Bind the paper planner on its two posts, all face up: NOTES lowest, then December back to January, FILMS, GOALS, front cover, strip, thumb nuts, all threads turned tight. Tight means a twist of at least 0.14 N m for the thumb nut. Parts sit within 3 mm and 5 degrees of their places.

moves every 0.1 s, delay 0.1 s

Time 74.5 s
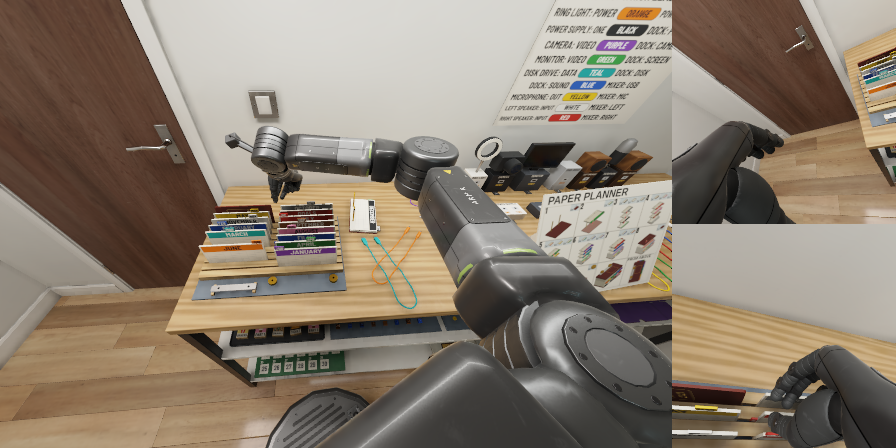C546 R453603380479598500523505597010t515535625i524559625m506559625r490540566l478539560e535553340 L391525247500600500548500412096t515512623i521394624m504394625r487393622l472396602e394514157 E470544

R445504485514483486500
R453510487512485488500
R464518490510488491500
R476521493507491494500
R484518495504494496500
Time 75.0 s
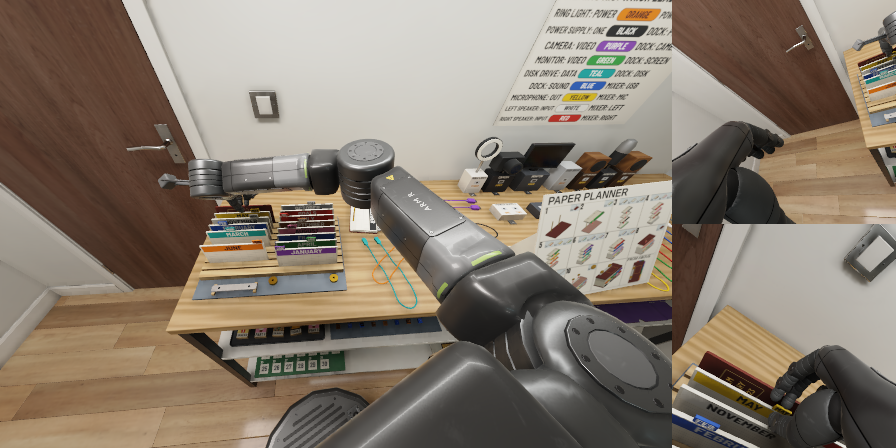C546 R431609375497599516497483599010t515535625i524559625m506559625r490540566l478539560e512555334 L392525247500600500548500412096t515512623i521394624m504394625r487393622l472396602e395514157 E470544

R491511498503496498500
R496506498
hold
hold
hold
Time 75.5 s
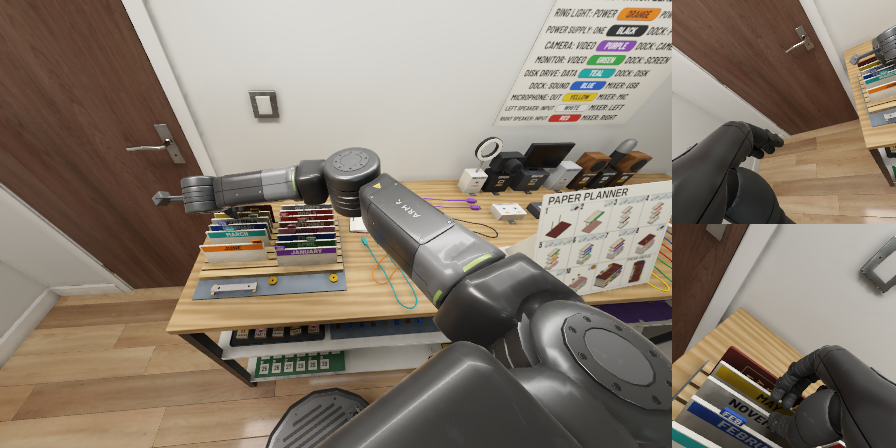C546 R429613375499598519494481598010t515535625i524559625m506559625r490540566l478539560e509556332 L392525247500600500548500412096t515512623i521394624m504394625r487393622l472396602e394514157 E470544

hold
hold
R502499501
R503499501
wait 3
R502505500
R503511500
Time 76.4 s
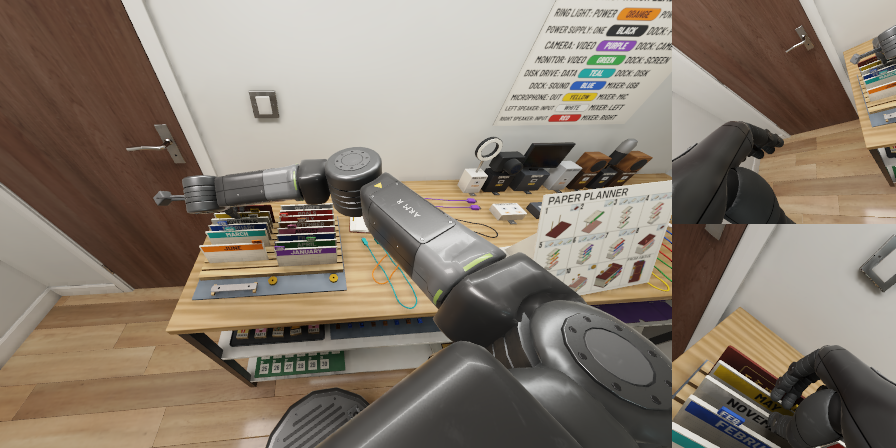C546 R429613375499598519494481598010t515535625i524559625m506559625r490540566l478539560e510556332 L392525247500600500548500412096t515512623i521394624m504394625r487393622l472396602e394514157 E470544

R503514500
R502511500
R501509500
R501507500
R501504500
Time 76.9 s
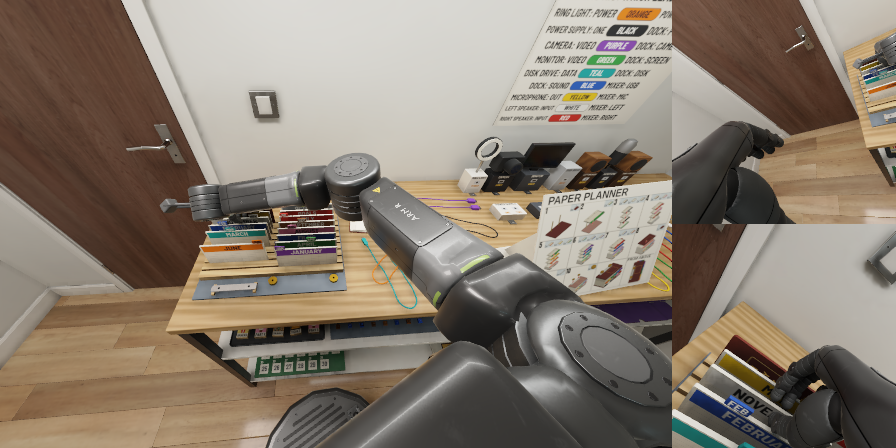C546 R430619375499598519494481598010t515535625i524559625m506559625r490540566l478539560e510559332 L392525247500600500548500412096t515512623i521394624m504394625r487393622l472396602e394514157 E470544

hold
hold
hold
Rt500506500i500495500m500495500
hold
Rt500506500i500495500m500495500
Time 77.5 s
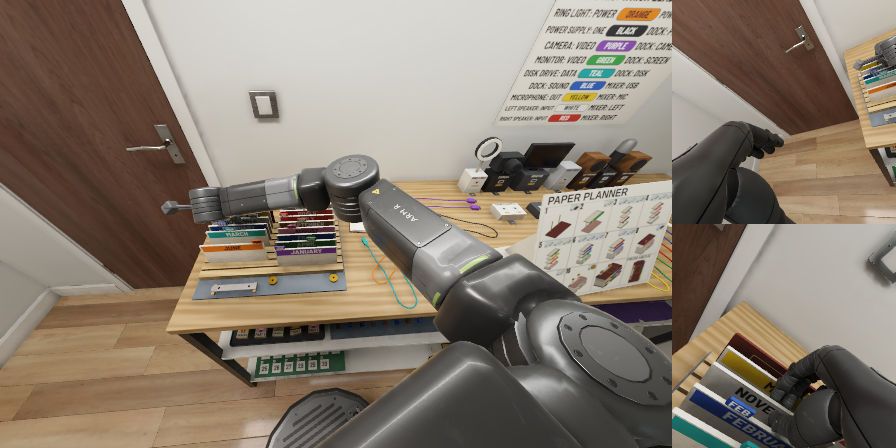C546 R430619375499598520494480598003t515538625i524556626m506556626r490540566l478539560e510559332 L392525247500600500548500412096t515512623i521394624m504394625r487393622l472396602e394514157 E470544

Rt500501500i500495500m500497500
Rt501508497i499497499m500497498l501500499
Rt501514495i498495498m500494497r500500497l501500497
Rt502520492i498493496m499493496
Rr500500497
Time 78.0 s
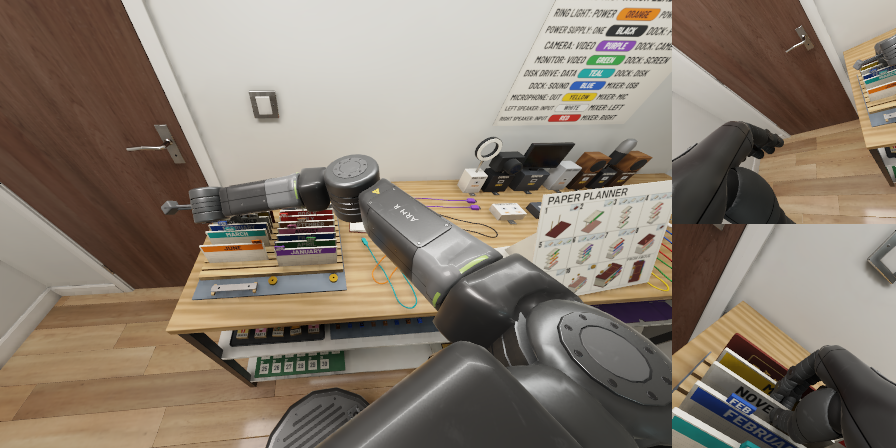C546 R430619375499598520494480598000t515540624i523555626m507555625r490540564l479539557e510559332 L392525247500600500548500412096t515512623i521394624m504394625r487393622l472396602e394514157 E470544

Ri498491496m499492496r500500497l501500497
hold
Rt502517494m500491496r500500497
Rr500500497l500500498
R501495500
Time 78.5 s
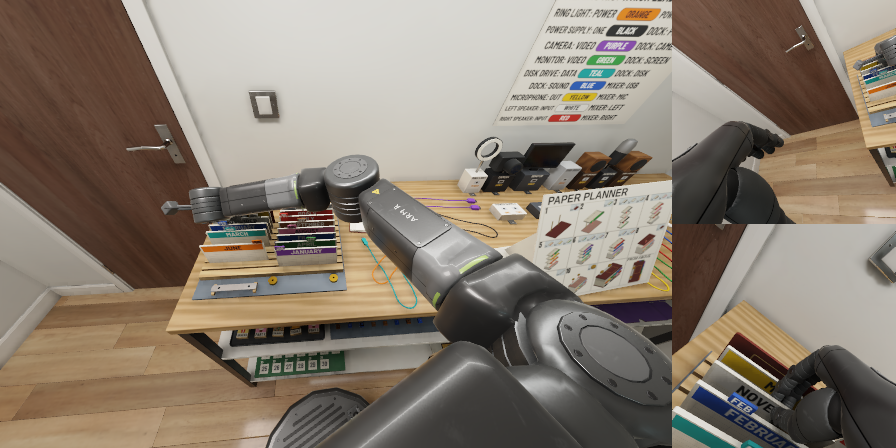C546 R430619375499598519494481598000t515541624i523555625m507555625r490540560l479539554e510560332 L392525247500600500548500412096t515512623i521394624m504394625r487393622l472396602e394514157 E470544

R501486500
R501470501t502517493r500501498l500501498
R501454501
R501445500
R502440500i499491497r500501499l500501499
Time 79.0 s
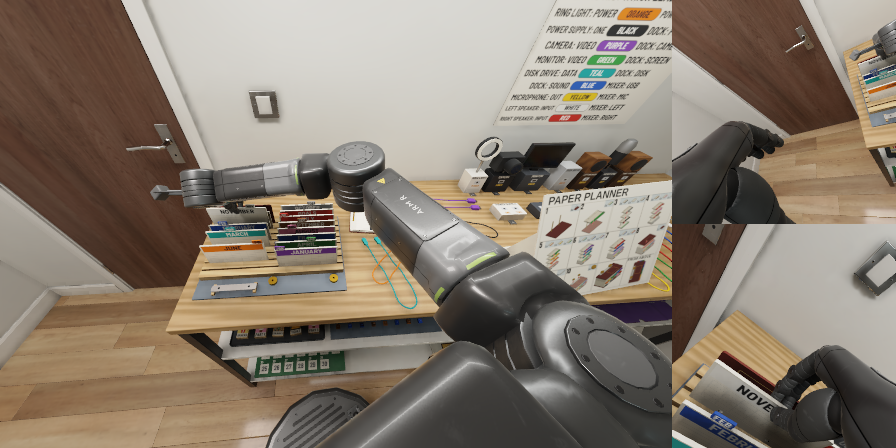C546 R430603375498598519494481598000t515541624i523555625m507555625r490541557l479540552e511551333 L392525247500600500548500412096t515512623i521394624m504394625r487393622l472396602e394514157 E470544

R513447502497503503500
R531460508491509508500
R550475514486514513500i498492497r499501499l500501500
R560486517483517516500
R563493517482518518500
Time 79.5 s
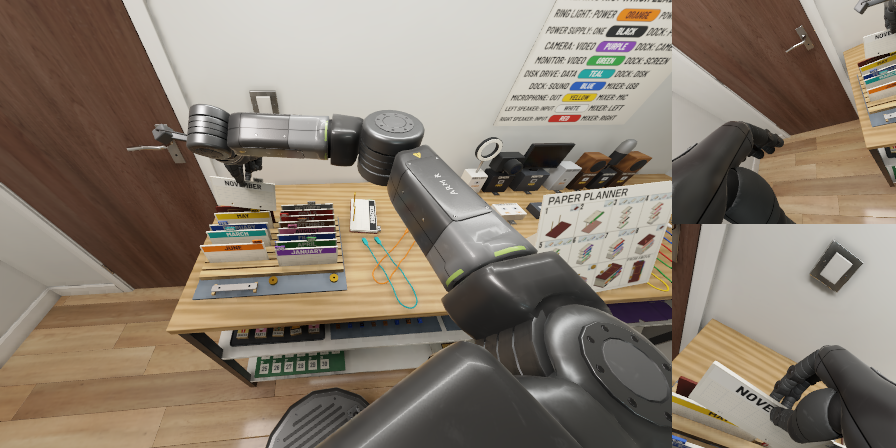C546 R446585378485599505512497599000t515541624i524555625m507555625r490542556l478542551e529543339 L392525247500600500547500412096t515512623i521394624m504394625r487393622l472396602e394514157 E470544

R564497517481518518500e566514509
R563500516481518517500e562517504
R563503515481518517500e561516499
R563507515482518517500
R563508515482518517500
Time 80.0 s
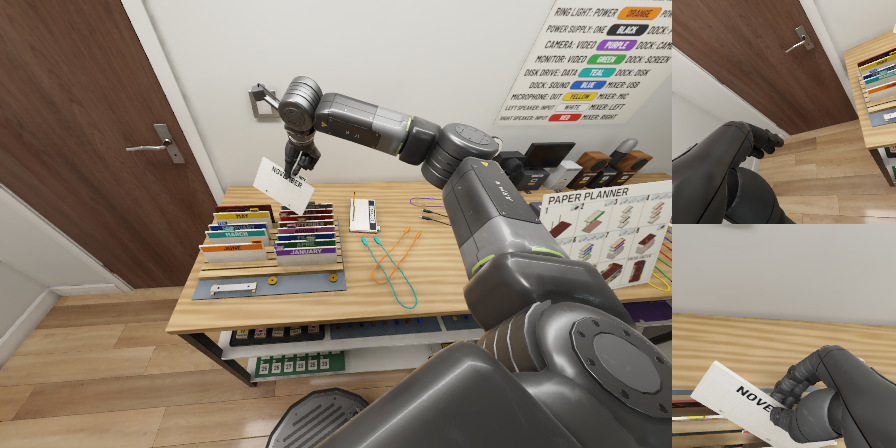C546 R476585385452587485537535586000t515541624i524555625m507555625r490542556l478542551e562550339 L391525247500600500547500412096t515512623i521394624m504394625r487393622l472396602e394514157 E470544

R564512515482518518500
R564515515482518518500
R562517514482517517500
R561517514482517517500
R562518514482518517500
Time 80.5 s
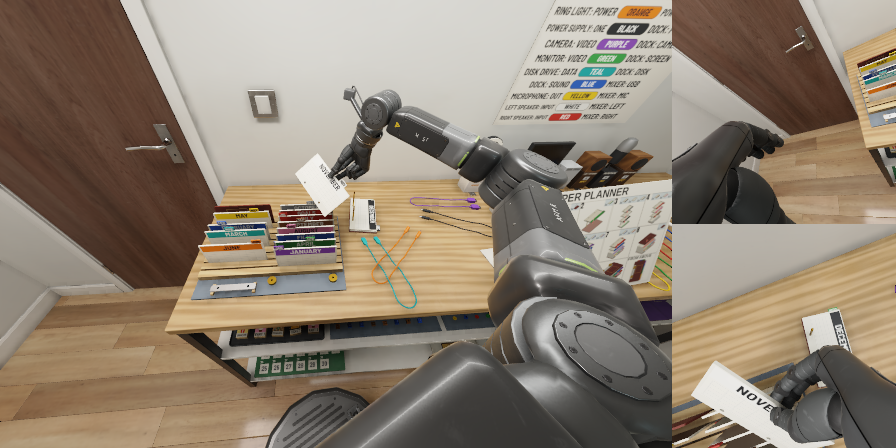C546 R504591391426564481543568559000t515541624i524555625m507555625r490542556l478542551e583556331 L391524247500600500548500412096t515512623i521394624m504394625r487393622l472396602e394514157 E470544

R562518513482518517500
R560521513482517517500
R557526512483517516500
R550531510485515515500
R543535509487513513500
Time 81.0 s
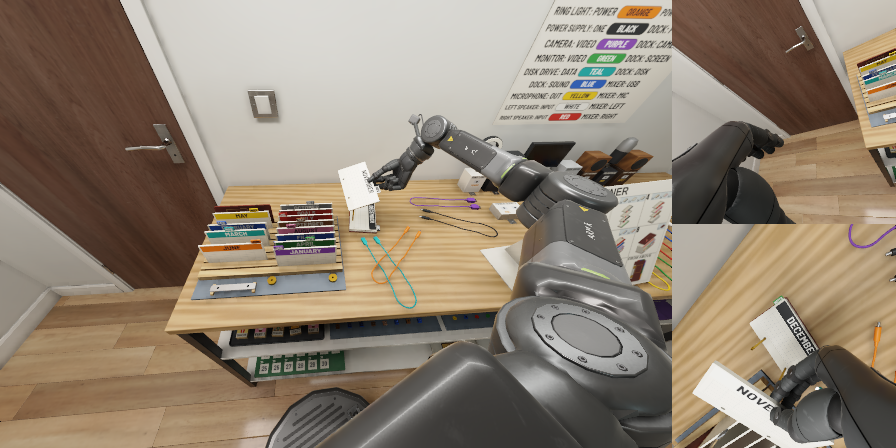C546 R536603397405531494529594520000t515541624i524555625m507555625r490542556l478542551e599562320 L391524247500600500548500412096t515512623i521394624m504394625r487393622l472396602e393514157 E470544

R537537508489512511500
R532537507490510509500
R527533505491508507500
R518524504494506505500
R511514502497504503500
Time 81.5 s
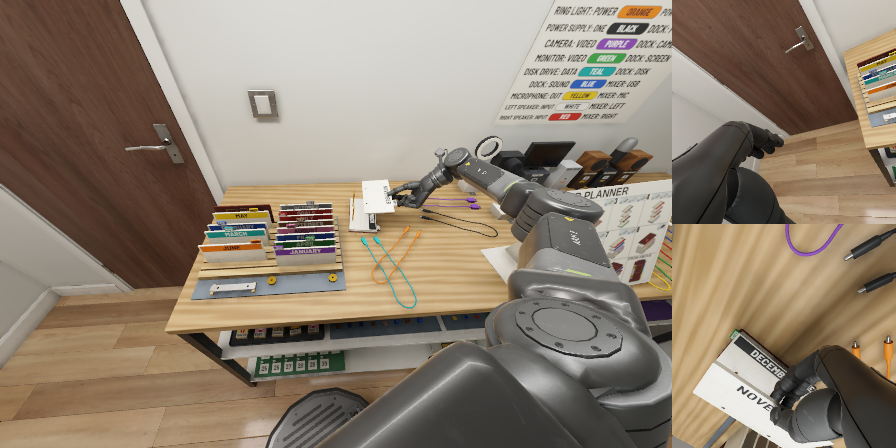C546 R552619401401515506515599500000t515541624i524555625m507555625r490542556l478542551e597569320 L391524247500600500548500412096t515512623i521394624m504394625r487393622l472396602e393514157 E470544

R504506501
hold
R498499500499500500500
hold
hold
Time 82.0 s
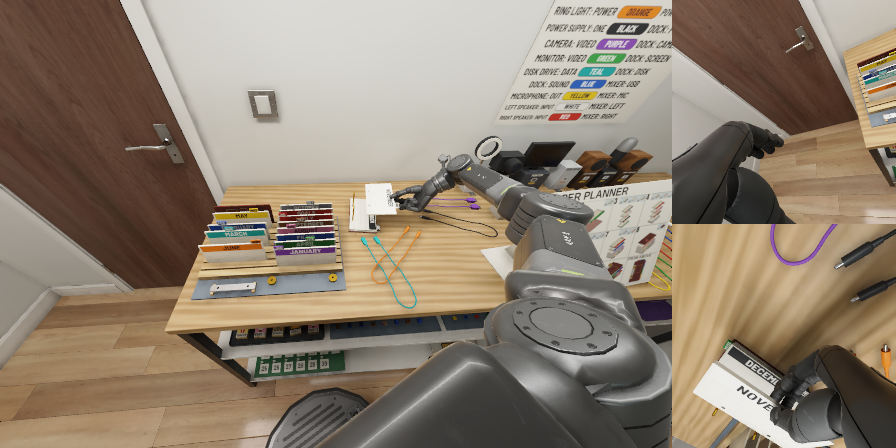C546 R553621401401514508514599499000t515541624i524555625m507555625r490542556l478542551e596570320 L391524247500600500548500412096t515512623i521394624m504394625r487393622l472396602e393514157 E470544

hold
hold
R498499500
R497499500
hold
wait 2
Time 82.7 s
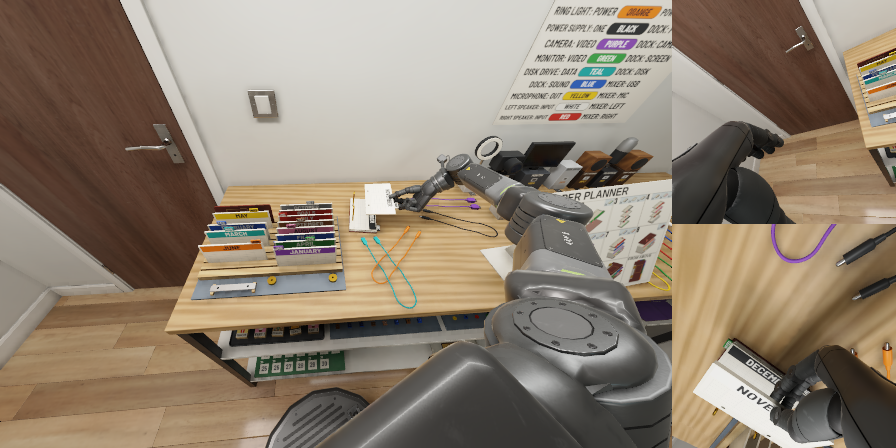C546 R552621401401514508514599499000t515541624i524555625m507555625r490542556l478542551e596570320 L391524247500600500548500412096t515512623i521394624m504394625r487393622l472396602e393514157 E470544

R491497501
R483494502501500499500
R476494503
R476495503501500499500e497495503
R481499501
R488501500
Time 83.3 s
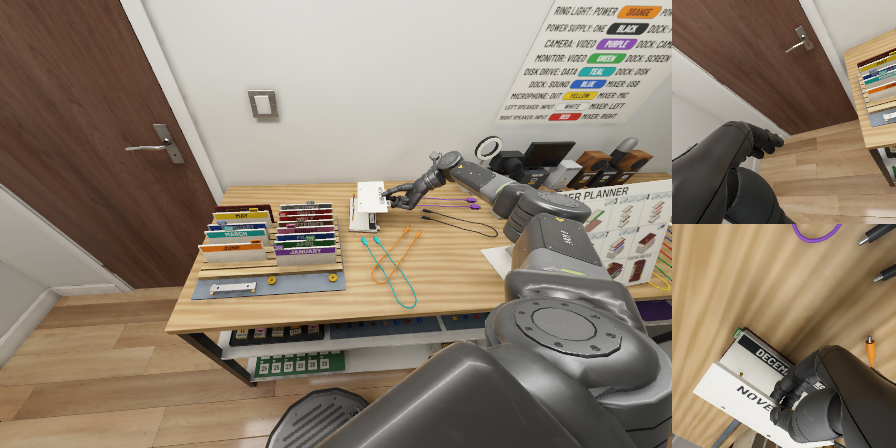C546 R543619402401515508515599500000t515541624i524555625m507555625r490542556l478542551e595569322 L391525247500600500548500412096t515512623i521394624m504394625r487393622l472396602e393514157 E470544

R493504499
R496504499
R497504499
R497503500
R497503499
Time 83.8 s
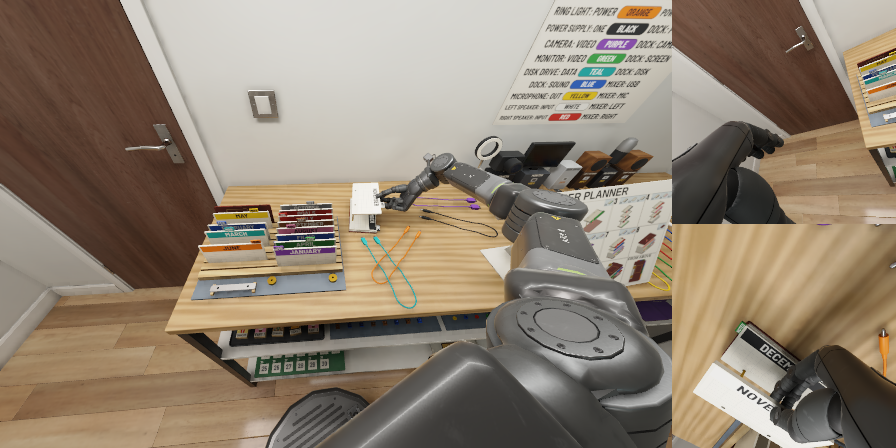C546 R541621402401515508515599500000t515541624i524555625m507555625r490542556l478542551e595570322 L391525247500600500548500412096t515512623i521394624m504394625r487393622l472396602e393514157 E470544

R498503499500500499500
R498502500500500498500
R499501501500500497500
R499501500500500496500
R499501500500500495500
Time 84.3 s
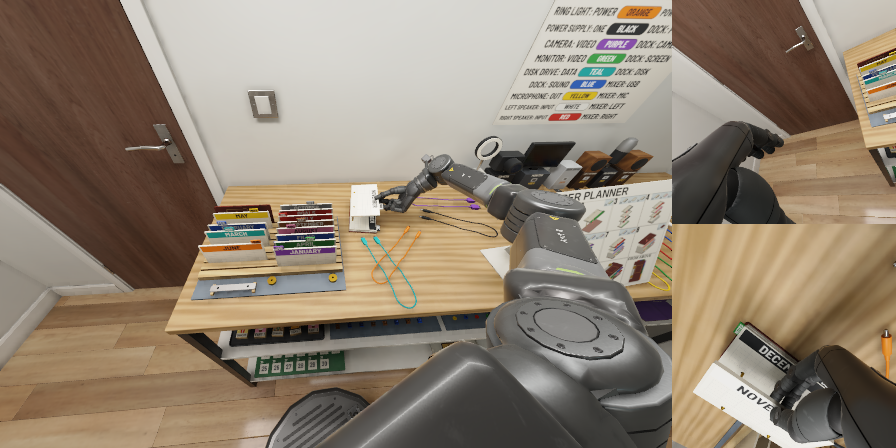C546 R540623402402518508518598500000t515541624i524555625m507554625r490542556l478542551e594570322 L391525247500600500548500412096t515512623i521394624m504394625r487393622l472396602e393514157 E470544

R499501500500500495500
R499501501500500496500
hold
hold
R500500500
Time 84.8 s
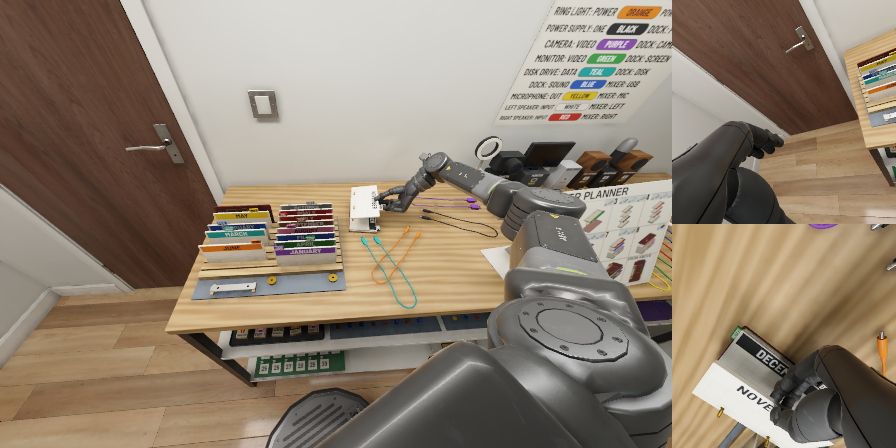C546 R540624402403524508524597500000t515541624i524555625m507554625r490542556l478542551e594569322 L391525247500600500548500412096t515512623i521394624m504394625r487393622l472396602e393514157 E470544

hold
hold
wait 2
R500500499
hold
hold
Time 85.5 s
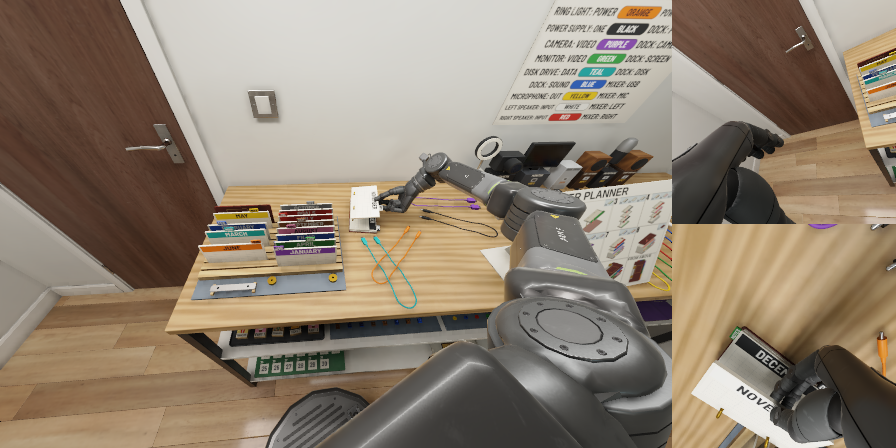C546 R540624402403524508524597500000t515541624i524555625m507555625r490542556l478542551e594569322 L391525247500600500548500412096t515512623i521394624m504394625r487393622l472396602e393514157 E470544

hold
R500505500500500498500
R500511501500500495500
R500517501500500494500
R499517500500500493500
R499517500500500493500
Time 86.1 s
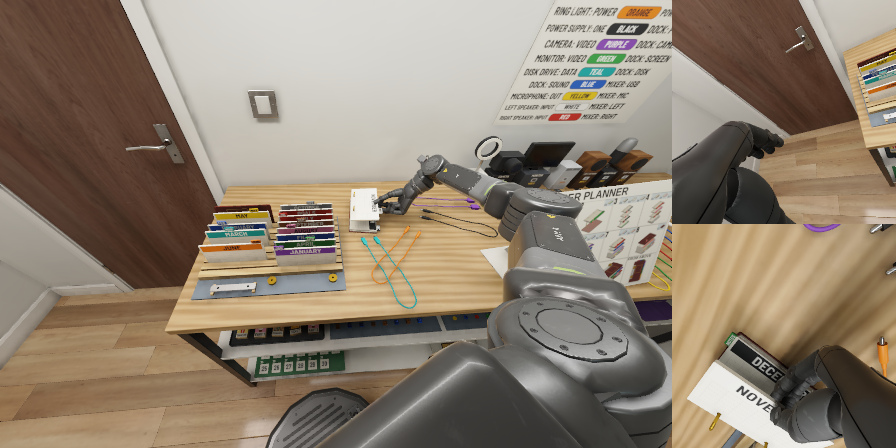C546 R540629402405530508530595500000t515541624i524555625m507555625r490542556l478542551e593570323 L391525247500600500548500412096t515512623i521394624m504394625r487393622l472396602e393514157 E470544

R500512500500500495500
R500507500500500497500
hold
hold
hold
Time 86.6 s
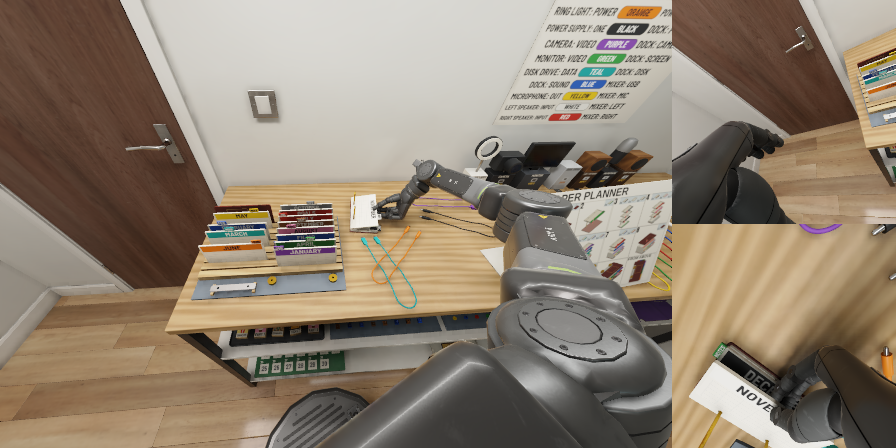C546 R540634402407536507536593500000t515541624i524555625m507555625r490542556l478542551e592571324 L391525247500600500548500412096t515512623i521394624m504394625r487393622l472396602e393514157 E470544

Rt501509497i499496498m499496498
Rt499500500i500499500m500499500
Rt500499500i500501500m500501500
Rt500499500i500502500m500502500
Rt500499500i500502500m500503500
Rt500498500i500503500m500503500
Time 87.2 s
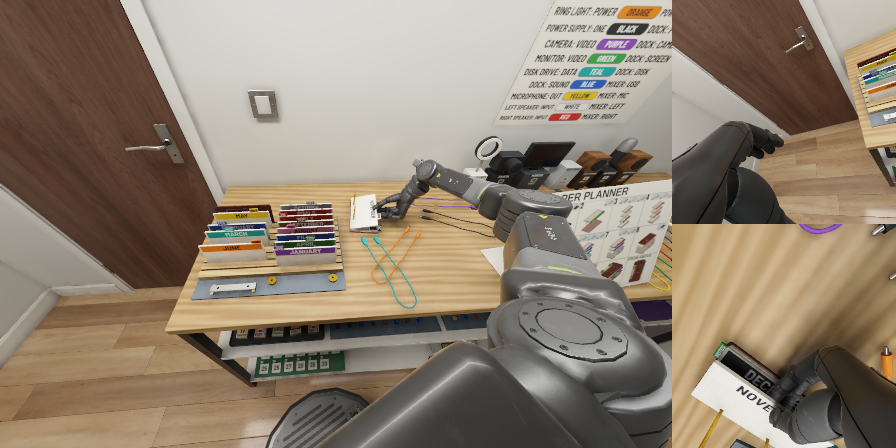C546 R540634402407536507536593500003t515539625i524557626m506557626r490542556l478542551e592571324 L391525247500600500548500412096t515512623i521394624m504394625r487393622l472396602e393514157 E470544

Rt500497500i500503500m500503500
R499500500m500501500
hold
hold
hold
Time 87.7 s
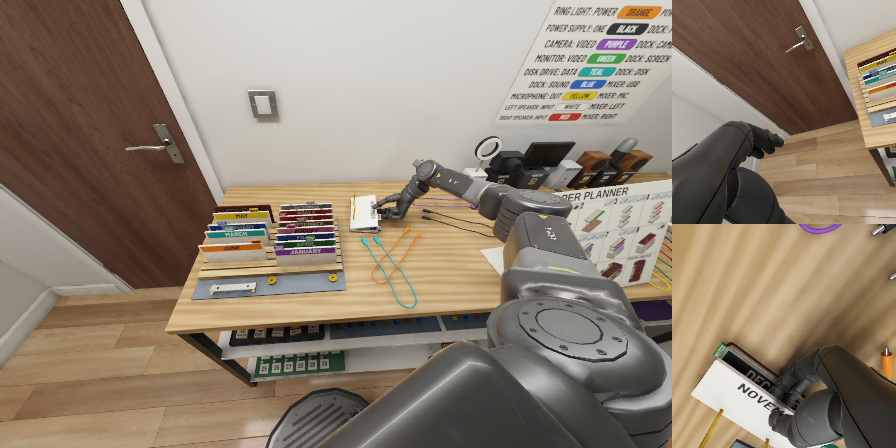C546 R540634402407536508536593500009t515536625i524560626m507559626r490542556l478542551e591571324 L391525247500600500548500412096t515512623i521394624m504394625r487393622l472396602e393514157 E470544

Ri500499500
R503499500
R511498499
R518495499
R520490498501499499500
R511478498503496496500t500499500r500499502l500499501
R494462498507491493500r500500504l501498503
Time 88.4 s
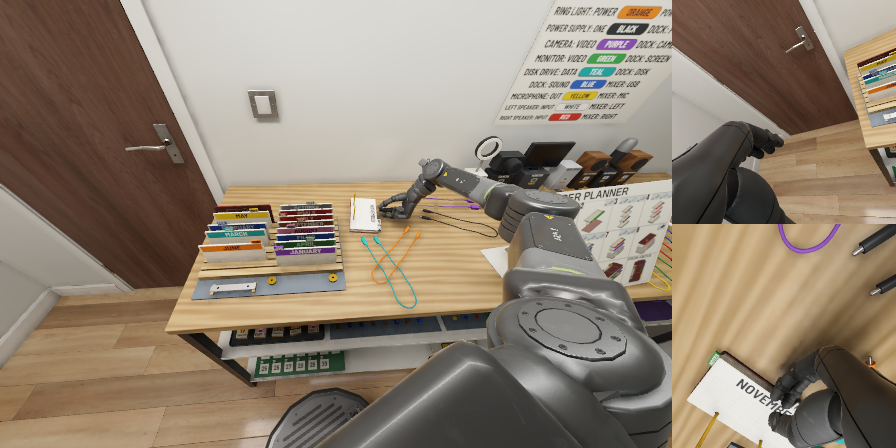C546 R547632401407537507537593501009t515536625i524559626m507559626r490542556l478542551e595568322 L391525247500600500548500412096t515512623i521394624m504394625r487393622l472396602e393514157 E470544

R478451497510487490500r500499503l501498506
R469447496513484487500r500499506l501498504
R465453496514482485500l500500502
R464465496515481485500r500499505l500500502
R462476495516480484500r500500502
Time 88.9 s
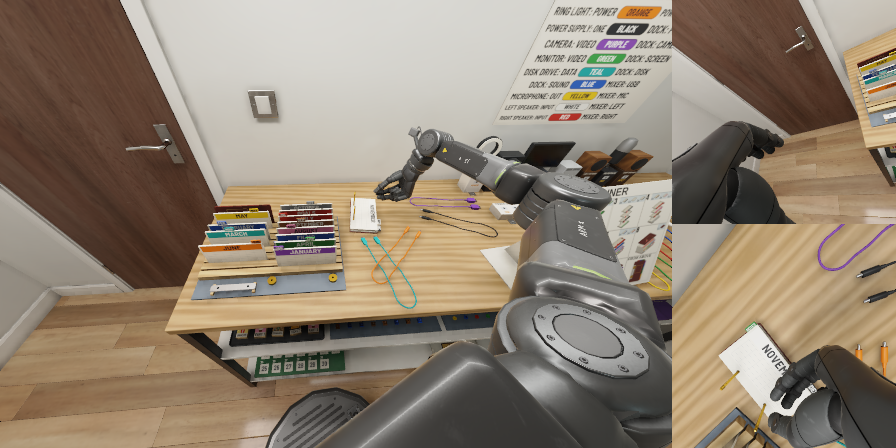C546 R536609399417556494552580530010t515535625i524559626m507559626r490540563l478539556e595560323 L391525247500600500548500412096t515512623i521394624m504394625r487393622l472396602e393514157 E470544

R462485495516479484500r500500502l501499502
R461490495516479484500l500500502
R461494495516480484500
R461496494516480484500l500500501
R461496493516480484500e477494513
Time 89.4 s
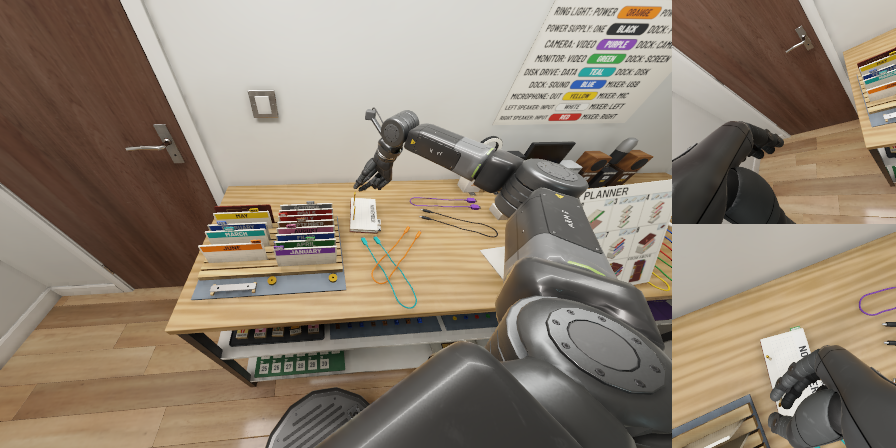C546 R517604397441580487553551568010t515535625i524559626m507559626r490540566l478539559e586558329 L391525247500600500548500412096t515512623i521394624m504394625r487393622l472396602e394514157 E470544

R462496493516480484500
R462496493516480484500
R461498492516479484500
R462498492516480484500
R462499493516480484500
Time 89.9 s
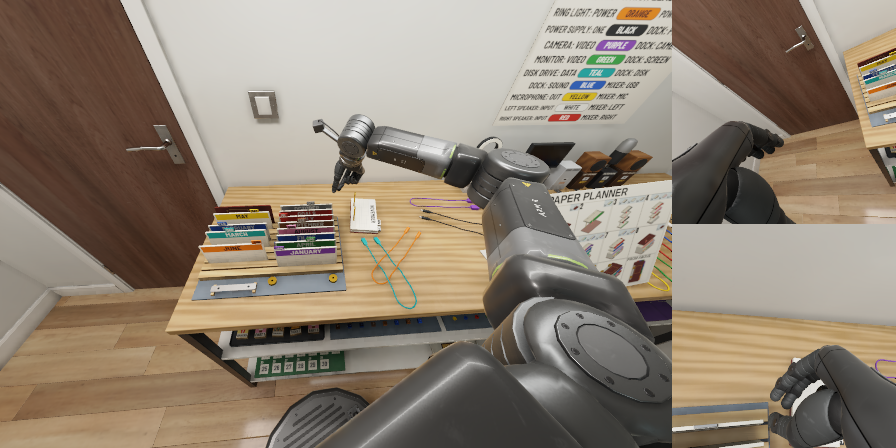C546 R499604394471595495533515593010t515535625i524559626m507559626r490540566l478539559e574556336 L391525247500600500548500412096t515512623i521394624m504394625r487393622l472396602e394514157 E470544

R462501492516480484500
R464508492515481485500
R469516493514483487500
R476521495511486490500
R485520497507491494500
